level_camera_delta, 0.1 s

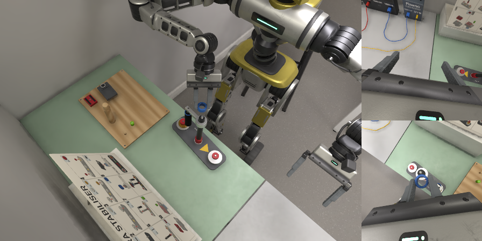R 79 768 489, 0 84 -54, -100 0 0, 32. L 376 758 201, -49 72 -49, -70 2 72, 110. Base. Camera 1004, 1 87 49, 100 -1 0

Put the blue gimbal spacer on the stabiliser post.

R501503483500500500490 L500500500 B500500500
